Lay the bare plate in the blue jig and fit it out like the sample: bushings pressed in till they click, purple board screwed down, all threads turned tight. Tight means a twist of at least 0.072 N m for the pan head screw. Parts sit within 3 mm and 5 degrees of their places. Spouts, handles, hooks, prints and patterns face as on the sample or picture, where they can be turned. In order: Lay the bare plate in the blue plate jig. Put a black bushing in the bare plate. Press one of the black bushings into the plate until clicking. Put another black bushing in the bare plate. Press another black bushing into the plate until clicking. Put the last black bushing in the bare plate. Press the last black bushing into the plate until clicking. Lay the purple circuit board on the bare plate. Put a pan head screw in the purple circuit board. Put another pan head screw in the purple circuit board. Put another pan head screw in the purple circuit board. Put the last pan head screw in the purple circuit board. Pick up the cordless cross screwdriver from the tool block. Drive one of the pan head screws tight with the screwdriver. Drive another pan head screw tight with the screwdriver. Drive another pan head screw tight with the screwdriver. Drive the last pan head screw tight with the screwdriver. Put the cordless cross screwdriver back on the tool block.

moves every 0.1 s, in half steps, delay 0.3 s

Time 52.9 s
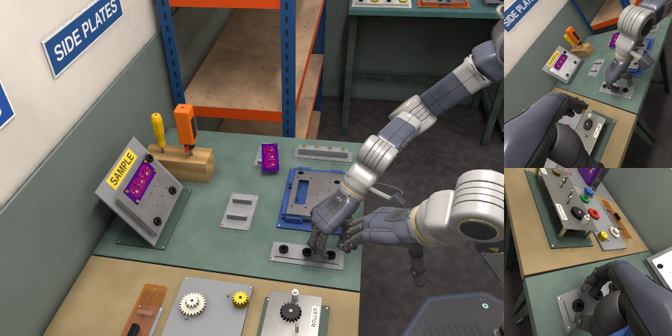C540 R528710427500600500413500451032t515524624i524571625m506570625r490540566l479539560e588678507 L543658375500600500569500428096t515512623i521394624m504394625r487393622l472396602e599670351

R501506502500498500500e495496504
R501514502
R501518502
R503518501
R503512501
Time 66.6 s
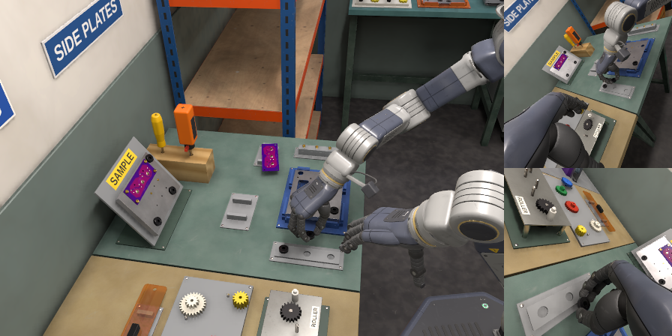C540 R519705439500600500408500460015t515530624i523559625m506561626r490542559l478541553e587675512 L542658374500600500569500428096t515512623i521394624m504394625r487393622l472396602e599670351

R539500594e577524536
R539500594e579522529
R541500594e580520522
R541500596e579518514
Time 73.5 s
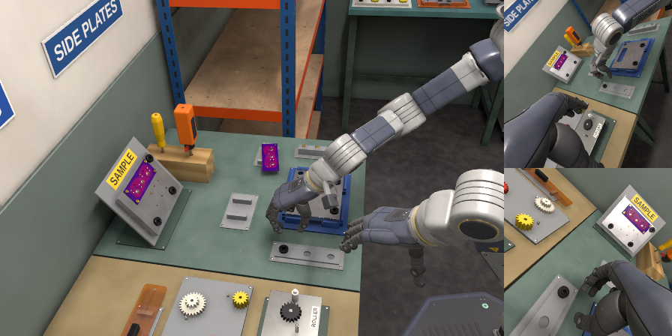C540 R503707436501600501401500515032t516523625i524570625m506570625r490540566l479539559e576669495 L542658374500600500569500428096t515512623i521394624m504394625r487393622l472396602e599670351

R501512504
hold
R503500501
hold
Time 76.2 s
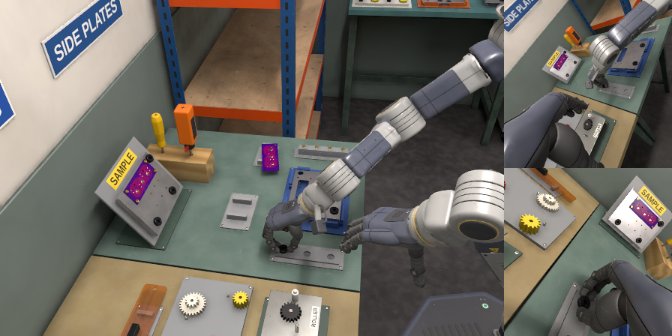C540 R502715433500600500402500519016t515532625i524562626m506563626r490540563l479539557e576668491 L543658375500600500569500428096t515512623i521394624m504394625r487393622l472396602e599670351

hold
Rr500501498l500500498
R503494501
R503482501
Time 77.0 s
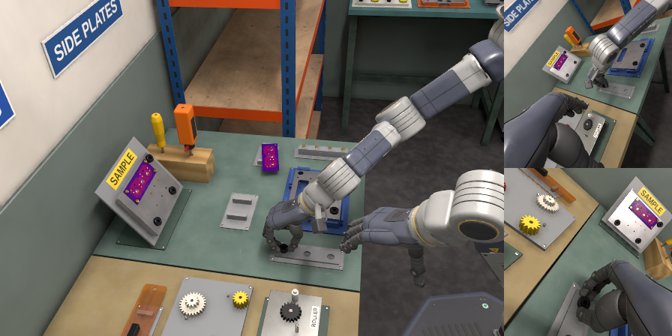C540 R502713432500600500402500519016t515531625i523561626m506562625r491541558l479540553e576668491 L543658375500600500569500428096t515512623i521394624m504394625r487393622l472396602e599670351

R521488592e534526569
R523496602500498500500e544528573
R522500607e550528567
R521500605500500500500e555526559
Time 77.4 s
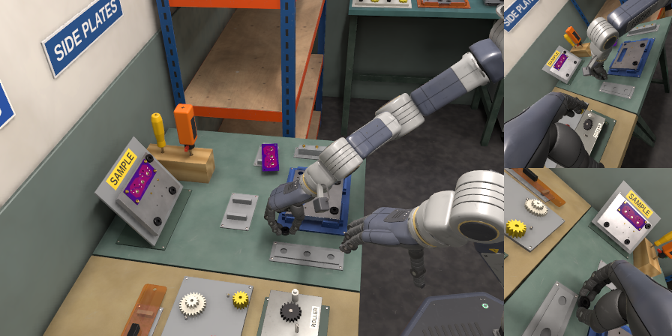C540 R503705441500600500402500520016t515531625i523561626m506562625r490542558l478541552e577669498 L543658374500600500569500428096t515512623i521394624m504394625r487393622l472396602e599670351

R523500602e557524552
R523500604500500500500e560522546
R523500604e559520540
R523500604e557516534
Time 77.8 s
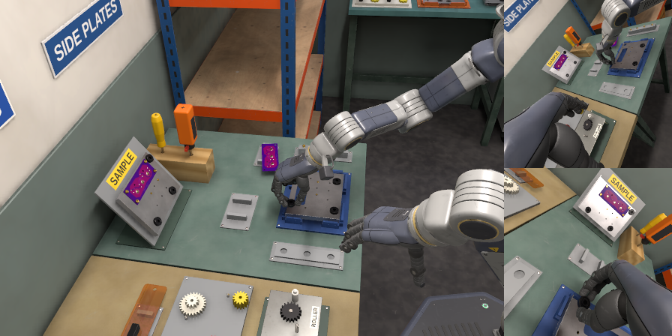C540 R508705467500600500402500519016t515531625i523561626m506562625r490542558l478541552e592677515 L543658375500600500569500428096t515512623i521394624m504394625r487393622l472396602e599670351

R520500597e552512526
R518502583e544508520
R513506559
R508512529
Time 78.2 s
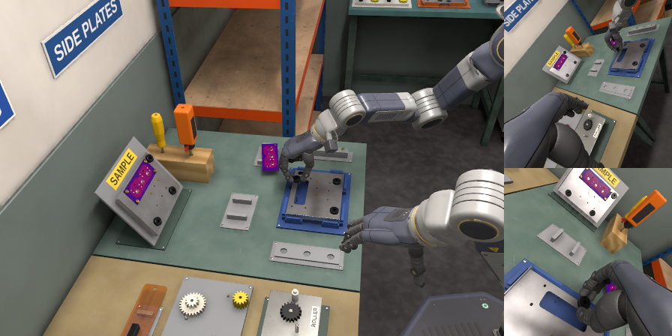C540 R513705487499600499402500519016t515531625i523561626m506562625r490542558l478541552e602681522 L543658375500600500569500428096t515512623i521394624m504394625r487393622l472396602e599670351

R503512508
hold
hold
hold
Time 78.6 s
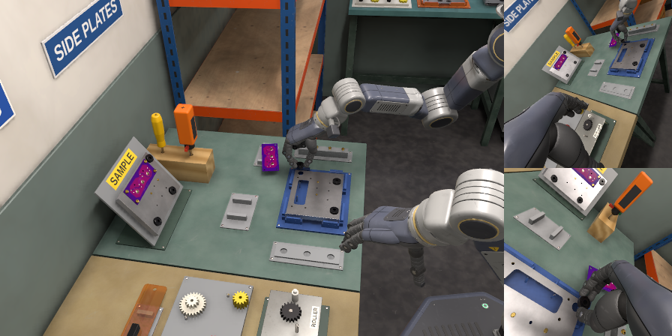C540 R515707500500600499402500519016t515531625i523561626m506562625r490542558l478541552e610682524 L543658375500600500569500428096t515512623i521394624m504394625r487393622l472396602e599670351

R504504501
R504510499
R504514499
R504514499
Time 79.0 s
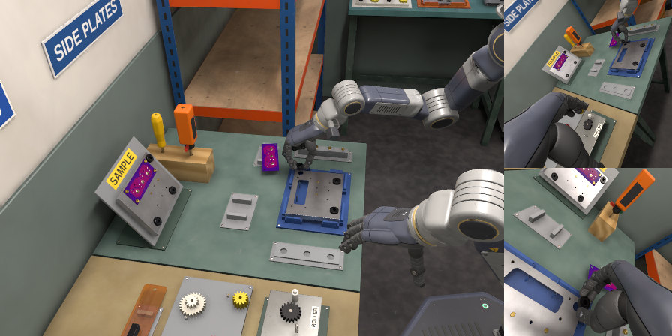C540 R515708500500600500402500519016t515531625i523561626m506562625r490542558l478541552e610683524 L543658375500600500569500428096t515512623i521394624m504394625r487393622l472396602e599670351

R504512501
R503508501
R502504499
hold
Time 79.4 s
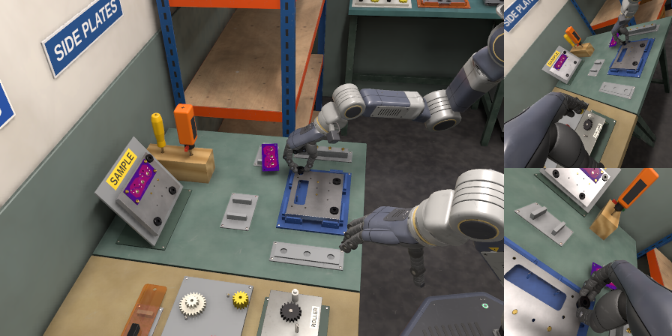C540 R516711500500600500402500519016t515531625i523561626m506562625r490542558l478541552e612684523 L542658375500600500569500428096t515512623i521394624m504394625r487393622l472396602e599670351

hold
hold
hold
Rt500505499i500498499m500499500
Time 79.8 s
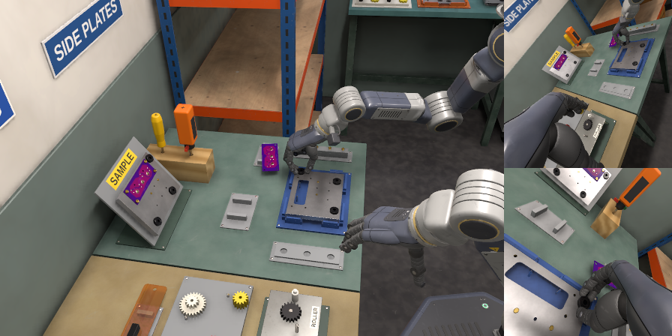C540 R516712500500600500402500519016t515531625i523561626m506562625r490542558l478541552e612684522 L543658375500600500569500428096t515512623i521394624m504394625r487393622l472396602e599670351

Rt500501500i500501500m500500501
Rt500499500i500502500m500502500
Rt500497500i500503500m500503500
Rt500496500i500504500m500505500
R501500502t500495499i500507500m500507500r500500502l500499502
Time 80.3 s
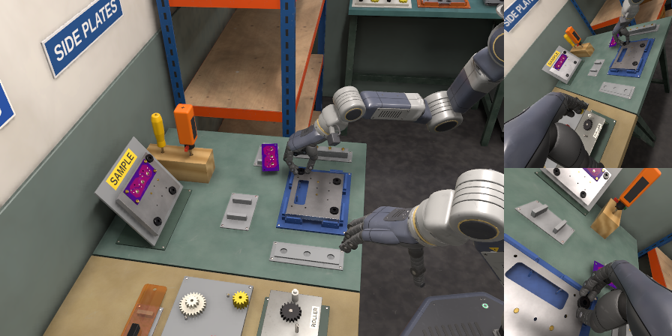C540 R516712500500600500402500519017t515530625i524562626m506562625r490542558l478541552e612684522 L543658375500600500569500428096t515512623i521394624m504394625r487393622l472396602e599670351

Rt500497499m500508501r500498503l500498504
Rt500499499i500507500m500509501r500499506l500499503
Rt500501500m501508502l500500503
Ri501506501m501508502r500500504l500500503
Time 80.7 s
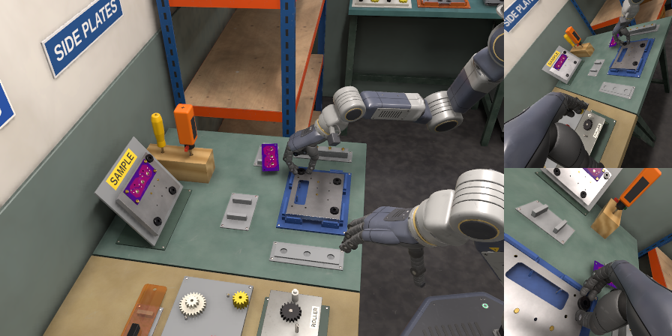C540 R516712500500600500402500519022t515526625i523563625m506563624r490541558l478541552e612684522 L543658375500600500569500428096t515512623i521394624m504394625r487393622l472396602e599670351

R499496503l501500502
R501488502i501506502m500507503r500500502l501500502
R491486503i501505501m500505502l501500501
R476486504i500499500m500497500
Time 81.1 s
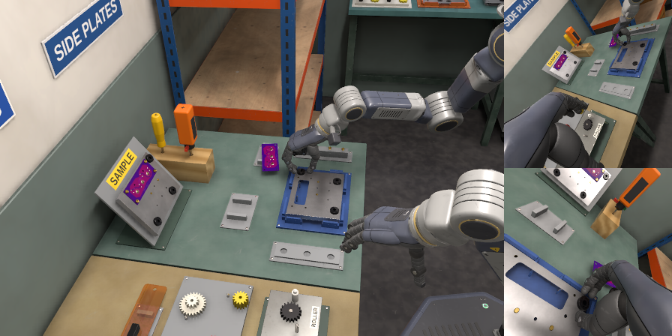C540 R516711500500600500402500519027t515526625i523566624m507569624r490540564l478540557e612684522 L543658375500600500569500428096t515512623i521394624m504394625r487393622l472396602e599670351

R474492505i500496500m500493499l500499501
R482502504i500496500
R491510503
R498516501
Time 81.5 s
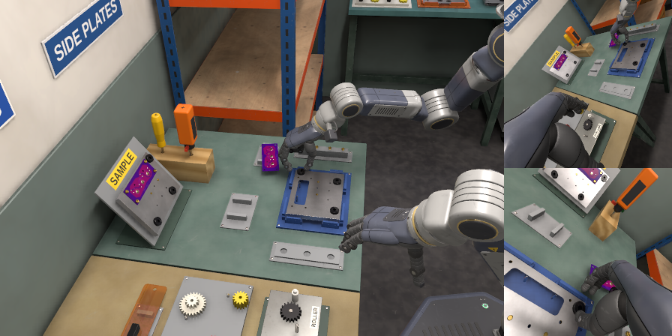C540 R513709501500600500402500519032t515526625i524571626m507574626r490540566l479540559e609682524 L542658375500600500569500428096t515512623i521394624m504394625r487393622l472396602e599670351

R502518499
R504528501
R503534501
R503540501502500499500e510506498
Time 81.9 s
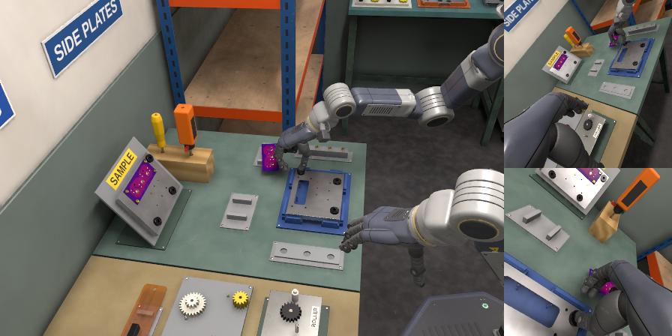C540 R510710501499600500402499519027t515526624i524567626m507568626r490540566l478539559e607681524 L543657375500600500569500428096t515512623i521394624m504394625r487393622l472396602e599670351

R501542502e512508498
R503542503t501500501
hold
Rt502500501
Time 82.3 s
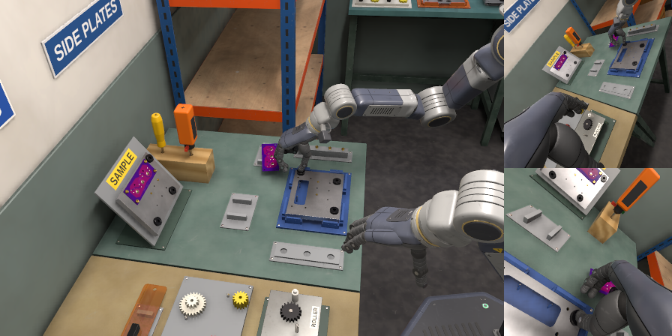C540 R510710501499600500402499518027t514526624i524567626m507568626r490540566l478539559e606681525 L543657374500600500569501428096t515512623i521394624m504394625r487393622l472396602e599670351

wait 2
R503532501
R503518501t502500502
R501492502
R499464504
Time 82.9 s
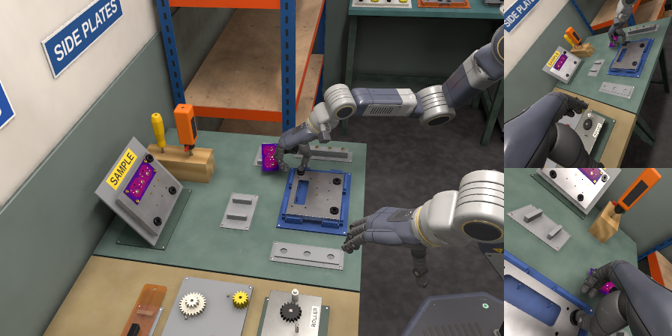C540 R510711501500600500402500518026t515527623i524567626m507568626r490540566l478539559e606681525 L543657374500600500569501428096t515512623i521394624m504394625r487393622l472396602e599670351

R493448511
R489454517t499500500
R485476518t499500499
R487492517
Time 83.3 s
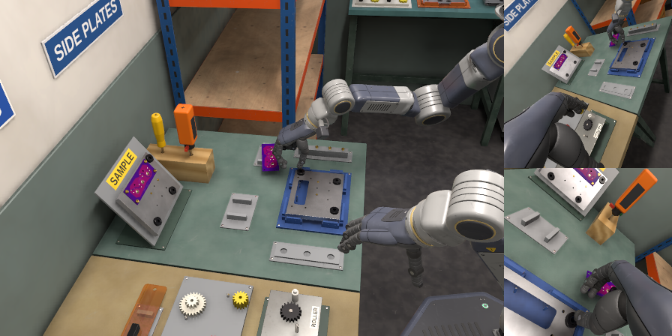C540 R509705502500600500402500519027t516526625i524567626m507568626r490540566l478539559e604679526 L542658375500600500569500428096t515512623i521394624m504394625r487393622l472396602e599670351

R493500509
hold
hold
R503498501
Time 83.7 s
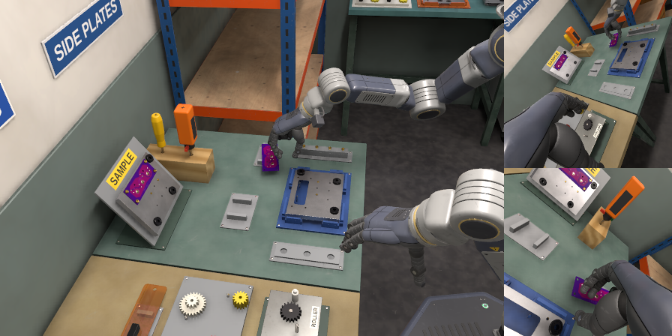C540 R506702505500600500402500519026t515526625i524567626m507568626r490540566l478539559e602677527 L542658375500600500569500428096t515512623i521394624m504394625r487393622l472396602e599670351

hold
Rt499496501i499506501m499496497
Rt499484502i497518502m499483486
Rt499471500i495529500m499479470
Rt500467498i492530497m500482459
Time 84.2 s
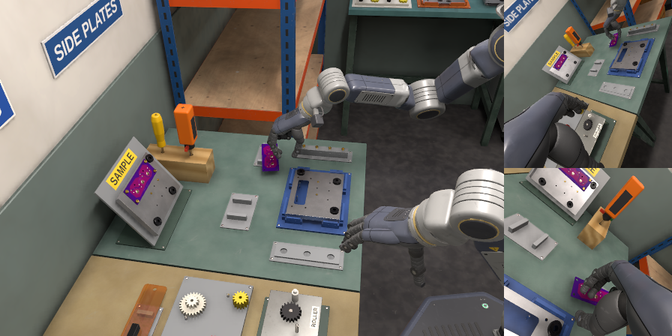C540 R506702506500600500402499519026t515526625i524567626m507568626r490540566l478539559e602677527 L543657375500600500569500428096t515512623i521394624m504394625r487393622l472396602e599670351

Rt501476497i494521496m501492465
Rm501497483
Rm500499494
Rm500500497
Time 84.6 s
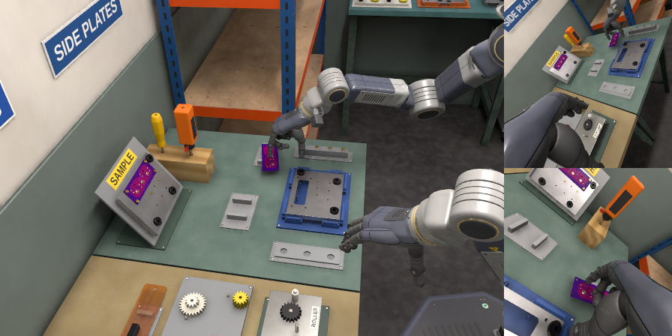C540 R506702506500600500402499519062t514495625i517600626m505544588r490540566l478539559e602677527 L543658375500600500569500428096t515512623i521394624m504394625r487393622l472396602e599670351

Rt500508501i500496501
R498500505498498501500t500515501i500489502
R490502514498494501500t500515499i500488501m500500499
R480506527498488501500t500511494i500487495e494486517
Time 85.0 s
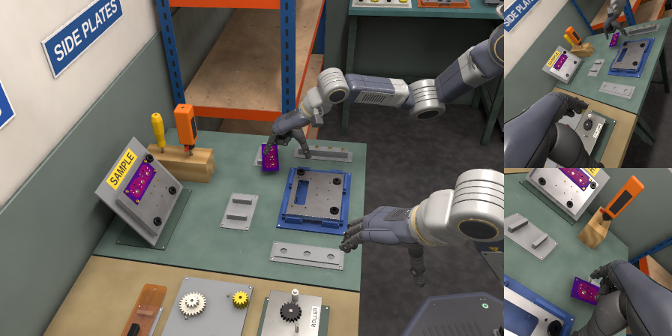C540 R506702506500600500402499519071t515488623i515606624m506543576r490540566l478539559e602677527 L543658375500600500569500428096t515512623i521394624m504394625r487393622l472396602e599670351

R471508536496484501500t500511488i500489491e490480521
R463512545497480503500t500509488i499489488e488478519
R461516550497478503500t500505499i500495498m500500499r500500499l501500499
R470524541497484503500t500500499i500499496m500501500r500500501l501500500
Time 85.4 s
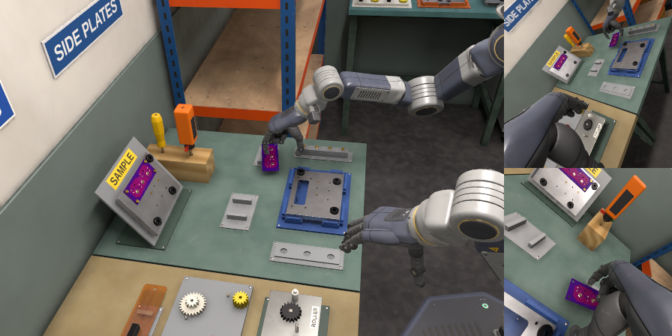C540 R501703511499600498401500511042t516508619i516586621m506543574r490540566l478539559e600674530 L543658375500600500569500428096t515512623i521394624m504394625r487393622l472396602e599670351

R483530523497492503500t500501496i500501500m500501500r501500500
R495526508499496503500t500505493i500497498m500500498r500500499l500500499
R500518500i500496500m500500497r500500497l500500497
R501510497t500499498i500498495m500499501r499500500l500500501
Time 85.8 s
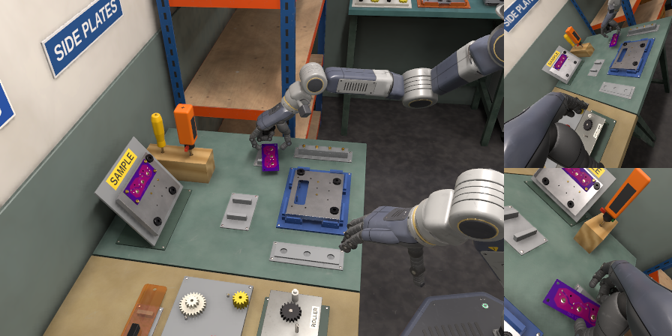C540 R494709519498600496400498499035t516513613i515582615m506544574r490540566l479539559e598671533 L542658375500600500569500428096t515512623i521394624m504394625r487393622l472396602e599670351

Rt500498502i500501500m500500501r500500501l500500501
R504498499t500497500i500502496m500500502r500500502l500500502
Ri500501498
R503500501
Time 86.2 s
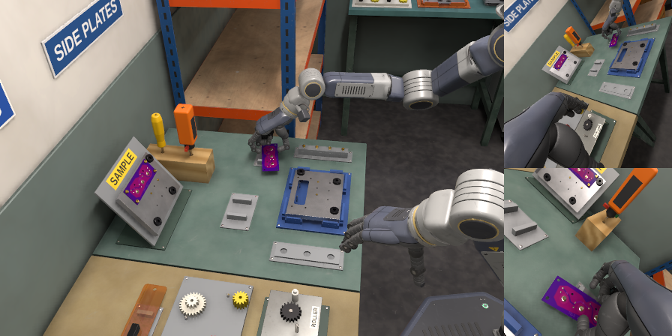C540 R494711519497600496400497498030t515516609i515578612m506543573r490540565l479539558e598672532 L543658375500600500569500428096t515512623i521394624m504394625r487393622l472396602e599670351

R503506501
R502514499
R504520499
R504520499
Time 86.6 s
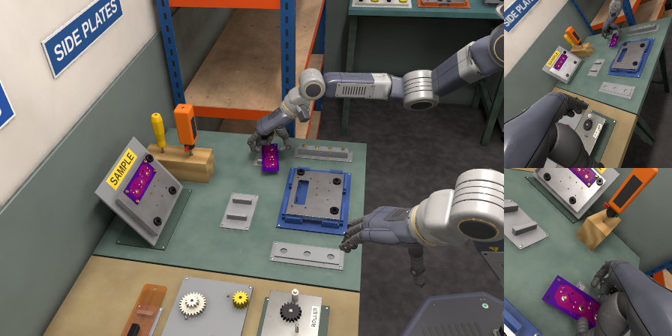C540 R494712520497600496400497498033t515514609i515580610m506544574r490540566l478539559e599672532 L543658375500600500569500428096t515512623i521394624m504394625r487393622l472396602e599670351

R503516501
R502512499
hold
R502500499
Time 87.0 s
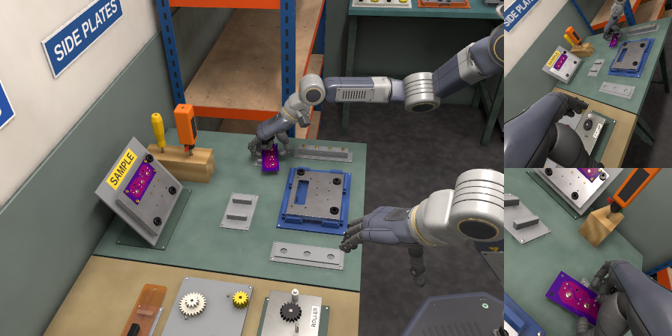C540 R494716520498600496400497498033t515514609i515580610m506544574r490540566l478539559e599673531 L542658375500600500569500428096t515512623i521394624m504394625r487393622l472396602e599670351

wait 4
R501500497
hold
hold
Rt501503498i501496498
Rt501505498i501495498
Rt501504498
Rt500503499i500496500
